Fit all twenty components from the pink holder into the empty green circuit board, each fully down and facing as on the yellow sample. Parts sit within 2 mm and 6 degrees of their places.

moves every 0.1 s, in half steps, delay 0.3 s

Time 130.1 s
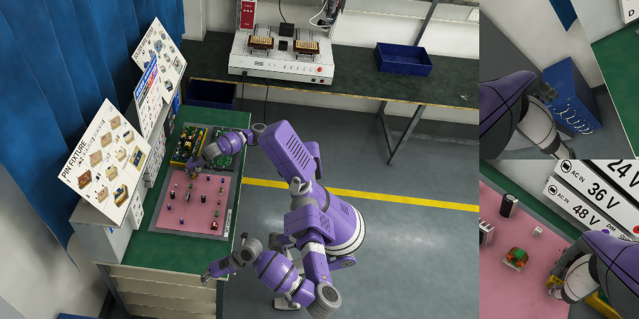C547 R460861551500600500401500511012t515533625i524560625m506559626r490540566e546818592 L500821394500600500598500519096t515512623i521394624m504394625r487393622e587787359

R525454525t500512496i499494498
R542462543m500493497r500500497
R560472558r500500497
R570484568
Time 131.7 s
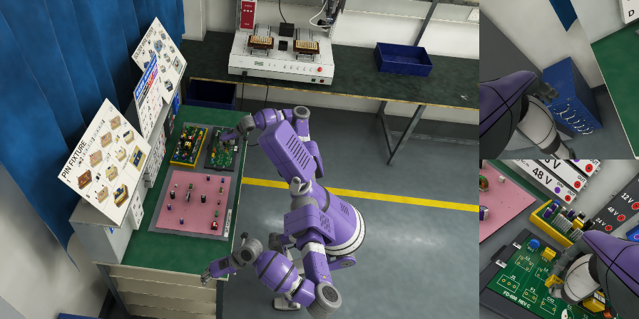C547 R505850594500600500401500511009t516536624i523560625m506558626r490542557e601799609 L500821394500600500598500519096t515512623i521394624m504394625r487393622e587787359

hold
hold
Rm499492496
R500500500500498500500
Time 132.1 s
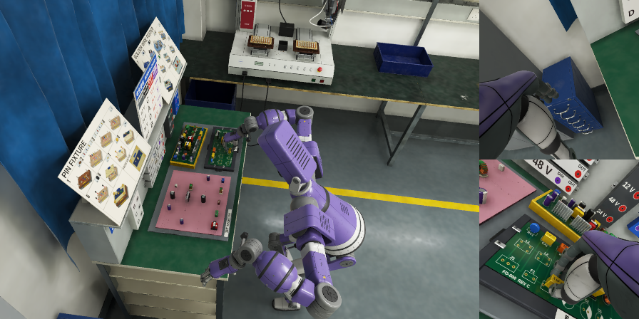C547 R508855597500600500401500511009t516536624i523560625m506558626r490543556e606798608 L500821394500600500598500519096t515512623i521394624m504394625r487393622e587787359

R502502499503492505500
R503506498505488509500
R502508499504490507500
R500510500
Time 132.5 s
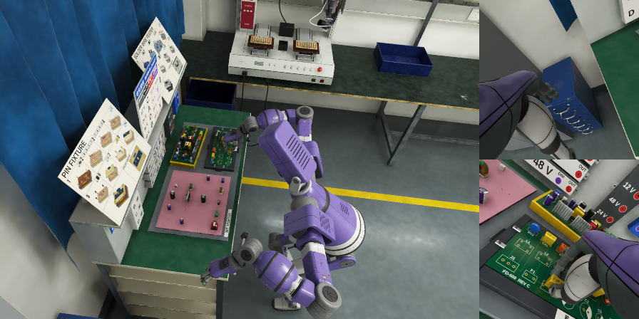C547 R508855597499600500401499510009t516535624i523560625m506558625r490543556e606798608 L500821394500600500598500519096t515512623i521394624m504394625r487393622e587787359

R500510500
R500510500
hold
hold
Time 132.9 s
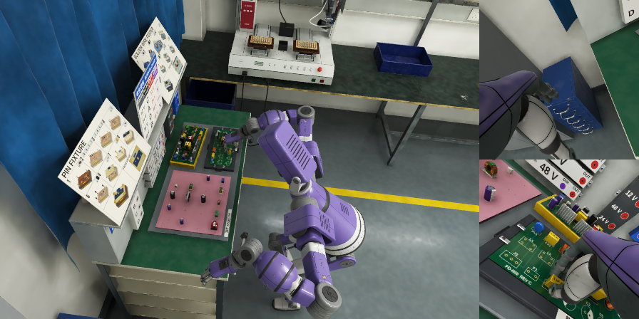C547 R508857597495600502400495504009t515535624i523560625m506558625r490543556e608798608 L500821394500600500598500519096t515512623i521394624m504394625r487393622e587787359

hold
R500500500497498499500
R498500501
R498502501499498498500
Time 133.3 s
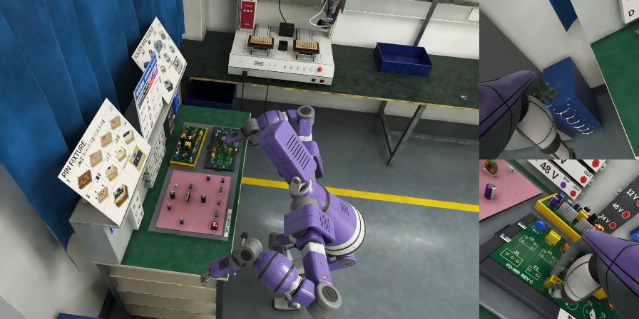C547 R508858597495600502400495504009t515535624i523560625m506558625r490543556e608798608 L500821394500600500598500519096t515512623i521394624m504394625r487393622e587787359

R500504500
hold
hold
Rt500506498i500498499m500496498
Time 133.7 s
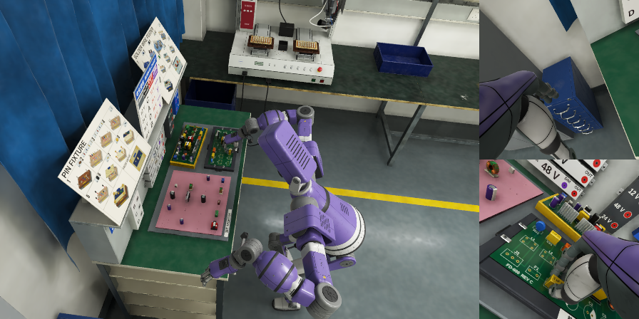C547 R508858597496600501400496503009t515535624i523560625m506558625r490543556e607798608 L500821394500600500598500519096t515512623i521394624m504394625r487393622e587787359

Rt500499500i500499500m500499500
Ri500501500m500501500
Rt500499500i500502500m500502500
Rt500498500i500503500m500503500
Rt500497500i500503500m500503500
Rt500492500i500508500m500509500r500499504
Rt500487500i500512500m500513500r500498506
Rt500485500i500514500m500515500r500497507
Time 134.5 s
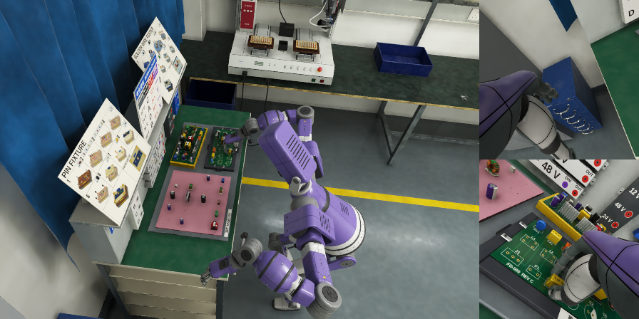C547 R508858597496600501400496503014t515533624i523562625m506561625r490543556e607798608 L500821394500600500598500519096t515512623i521394624m504394625r487393622e587787359

Ri500509500r500499505
Rr500500504
hold
hold
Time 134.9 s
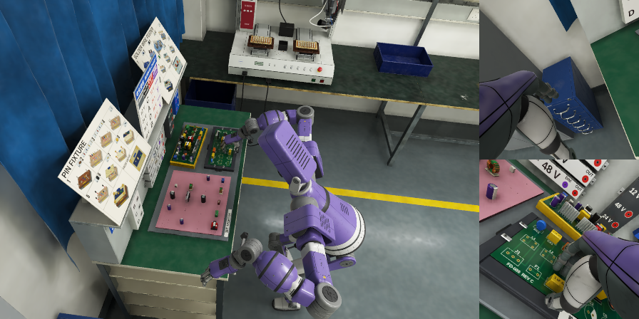C547 R508858597496600501400496503043t515519624i523576626m506576625r490540562e607798608 L500821394500600500598500519096t515512623i521394624m504394625r487393622e587787359

Rr500500501
R500490496
R500472491
R495462471
R492466440
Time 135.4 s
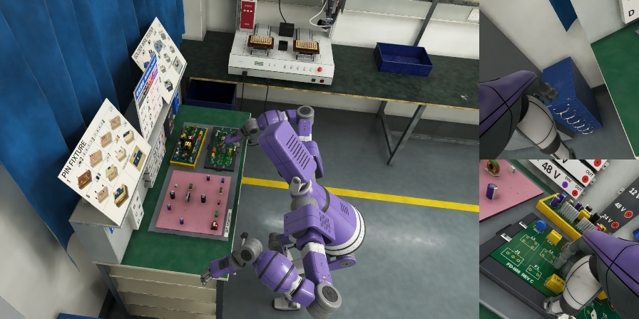C547 R508858597496600501400496503048t515515624i523578625m506578625r490540566e607798608 L500821394500600500598500519096t515512623i521394624m504394625r487393622e587787359

R488476413
R485486399499502498500
R484492390
R485496391500502500500
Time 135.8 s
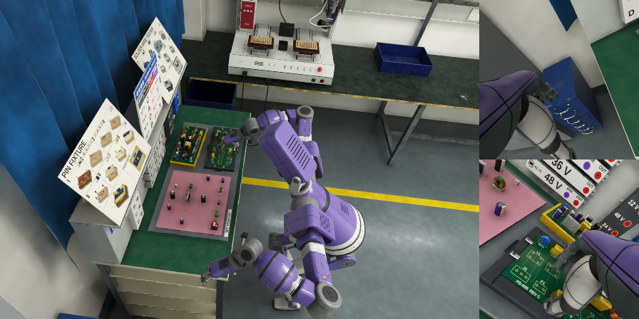C547 R507851588496600501400496503049t515515624i523578625m506578625r490540566e606798608 L500821394500600500598500519096t515512623i521394624m504394625r487393622e587787359

R484496390500502500500
R483496388499502498500e394534491
R484496390499502498500
R484496390499502498500
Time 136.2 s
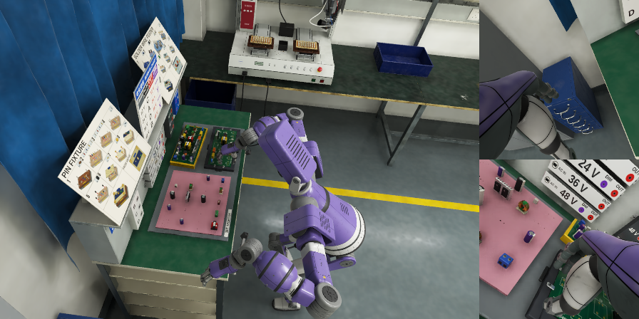C547 R504849565497600501400497505049t515515624i523578625m506578625r490540566e593803610 L500821394500600500598500519096t515512623i521394624m504394625r487393622e587787359

R485496387499504498500
R484494390e375522440
R486496389501502497500e379514430
R485496387
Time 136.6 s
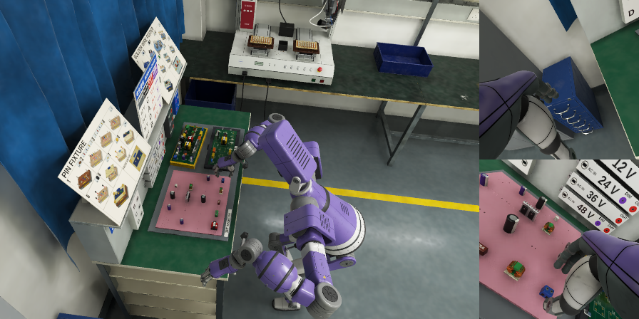C547 R501849541498600500400498507049t515515624i523578625m506578625r490540566e569810605 L500821394500600500598500519096t515512623i521394624m504394625r487393622e587787359

R484496390500502500500
R484494390500502500500e409502402
R485496387499502498500e417478397
R485496387e429458398
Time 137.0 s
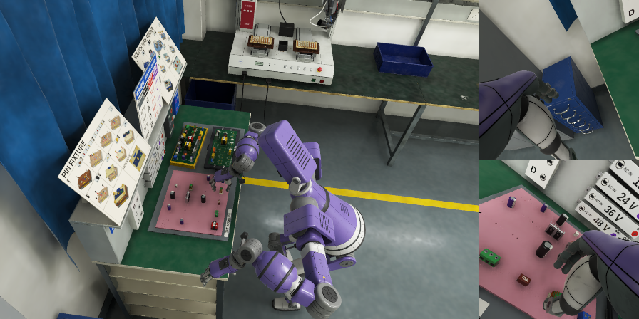C547 R498848517499600501400499509049t515515624i523578625m506578625r490540566e543815590 L500821394500600500598500519096t515512623i521394624m504394625r487393622e587787359

R486500398500502500500e445462405
R488506408e459466415
R490516428e474474432
R494524453e486492458
